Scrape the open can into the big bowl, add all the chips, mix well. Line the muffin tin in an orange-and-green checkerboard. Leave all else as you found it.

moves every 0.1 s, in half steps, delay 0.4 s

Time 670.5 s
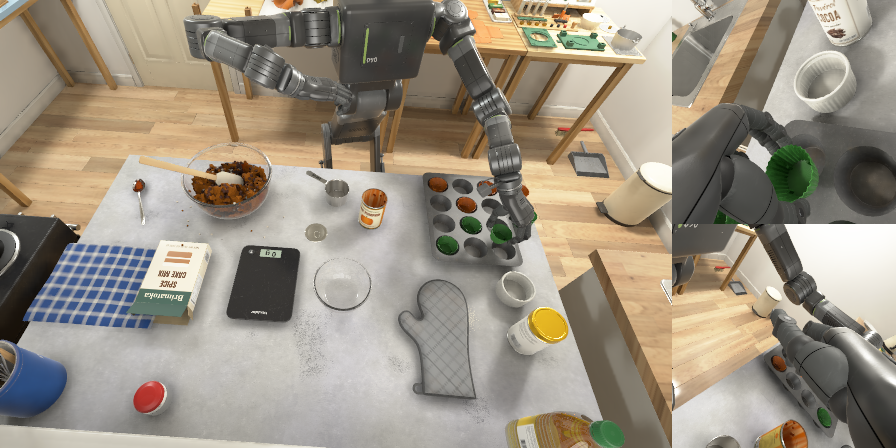C555 R501640439524597509590474534000t564596580i523581605m505584611r487578606l468568591e419613480 L630694380500600501433499575053t515487624i524419626m506418626r490458559l478459553e628655476

hold
L501498501
hold
hold
Lt500497500i500501500m500501500
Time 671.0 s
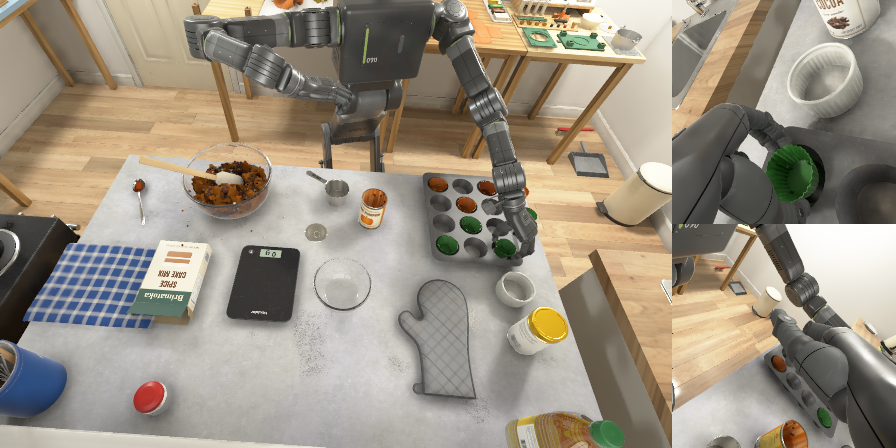C555 R500640439524597509590474534000t564596580i523581605m505584611r487578606l468568591e419613480 L633703377500600500433500575053t515487624i524419626m506418626r490458559l478459553e626656475

Lt501500500i500501500m500501500
Lt500501500i500499500m500499500
Lt500502500i500498500m500498500
Lt500502500i500497500m500497500
Lt500503500i500497500m500497500
Lt500506500i500495500m500495500r500500502l500501502
Lr500502503l500501504
Li500497500r500502504l500500503
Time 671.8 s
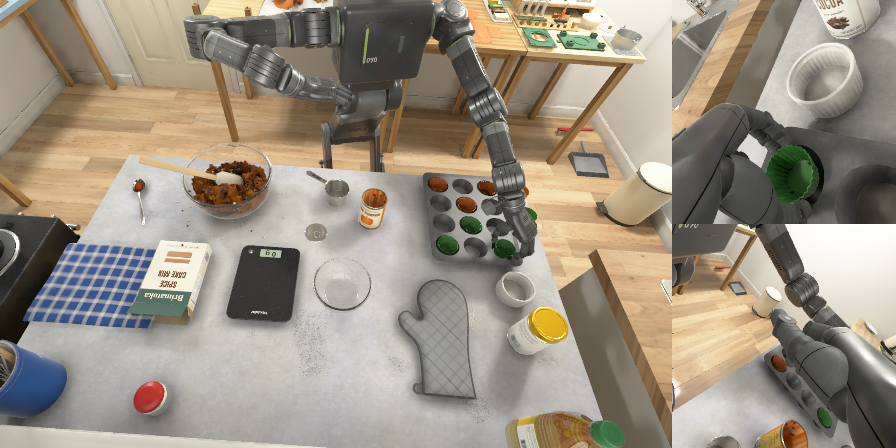C555 R500640439524597509590474534000t564596580i523581605m505584611r487578606l468568591e419613480 L633703377500600500433500575057t516489624i524417626m506417626r490458559l478459553e626656475

Lr500502503l500500502
Lr500500502l500500502
Lr500500502
hold
Lr500500502l501501501
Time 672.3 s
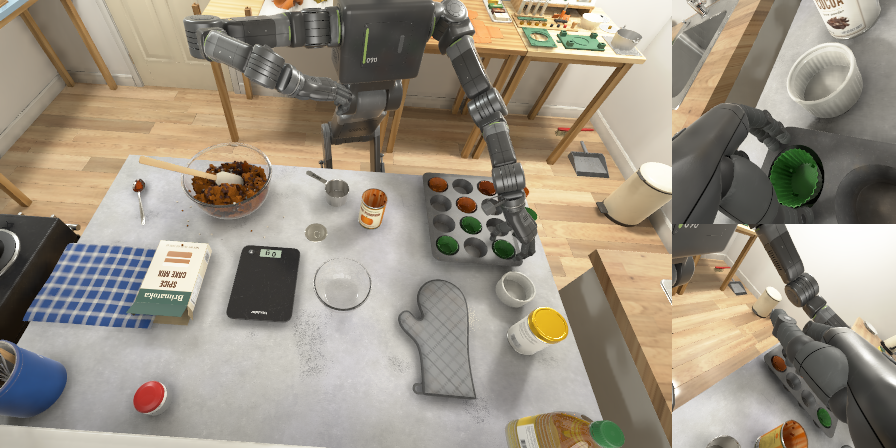C555 R500640439524597509590474534000t564596580i523581605m505584611r487578606l468568591e419613480 L633703377500600500433500575068t515495624i524412626m506412626r490460563l478460557e626656475

Ll501501501
hold
L502494504
L502474504
L504450504
L515422514500506500500
L529414530500512500500
L557432556500522500500
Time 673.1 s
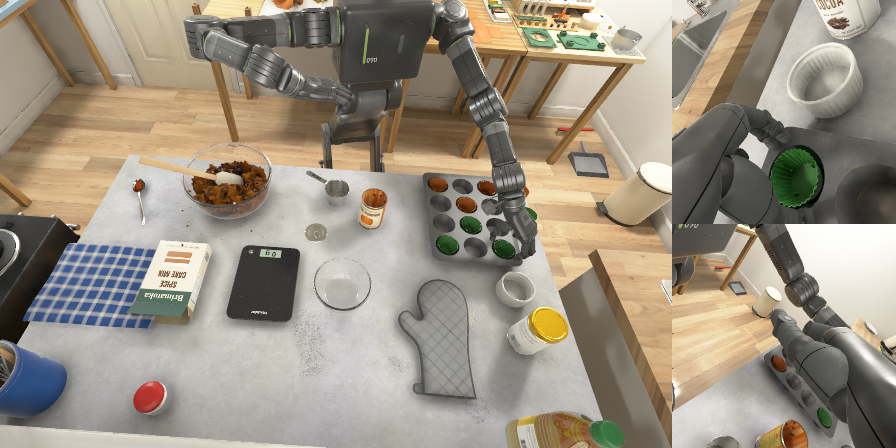C555 R500640439524597509590474534000t564596580i523581605m505584611r487578606l468568591e419613480 L633702378500600500433500575068t515495624i524412626m506412626r490460566l479461559e626656475

L577460576501532501500
L590480588501536501500
L589480587499538501500e596508591
L587480588500538500500
L580480581500536500500
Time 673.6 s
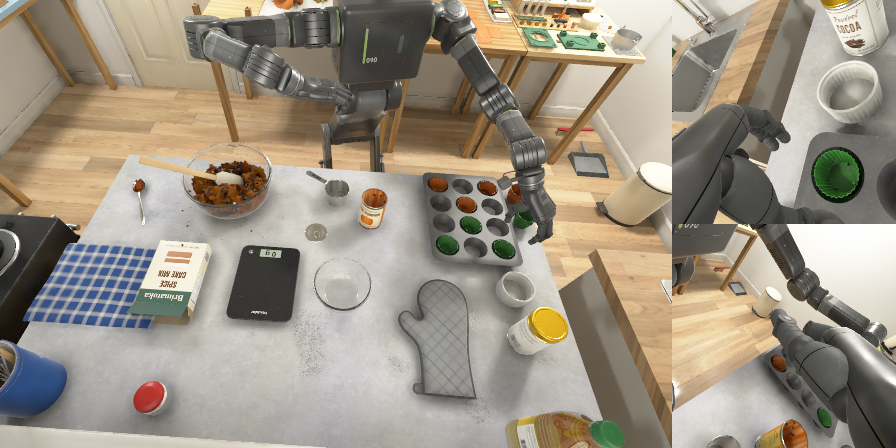C555 R500640439524597509590474534000t564596580i523581605m505584611r487578606l468568591e419613480 L643686386500600500444500583068t515495624i524412626m506412626r490460566l479461559e641656484

L554488554501524501500
L523494525
hold
hold
hold
